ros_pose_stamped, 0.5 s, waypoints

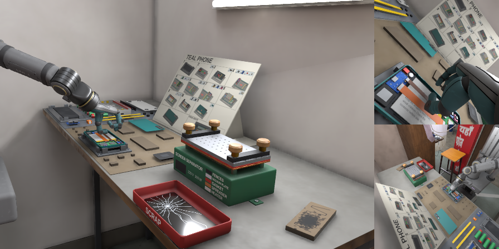R 470 42 32, 15 0 -99, 99 -1 15, 10, tips 14 23 91, 14 56 92, 5 36 62. Base. Camera 98 -946 353, 53 80 -26, 84 -54 4
pose: {position: {x: 0.4704, y: 0.0420, z: 0.0316}, orientation: {x: 0.707, y: 0.703, z: 0.054, w: 0.054}}
gripper: {position: 0.0100}
thumb: {thumb_x: 0.0145, thumb_y: 0.0235, thumb_z: 0.0908}
index: {index_x: 0.0143, index_y: 0.0557, index_z: 0.0920}
middle: {middle_x: 0.0055, middle_y: 0.0364, middle_z: 0.0624}
base: {forward: 0.0000, left: 0.0000, turn_left: 0.000}

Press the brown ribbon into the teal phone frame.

pose: {position: {x: 0.4691, y: 0.0093, z: 0.0250}, orientation: {x: 0.707, y: 0.703, z: 0.054, w: 0.053}}
gripper: {position: 0.0097}
thumb: {thumb_x: 0.0144, thumb_y: 0.0237, thumb_z: 0.0908}
index: {index_x: 0.0141, index_y: 0.0554, index_z: 0.0918}
middle: {middle_x: 0.0055, middle_y: 0.0364, middle_z: 0.0626}
base: {forward: 0.0000, left: -0.0001, turn_left: 0.000}
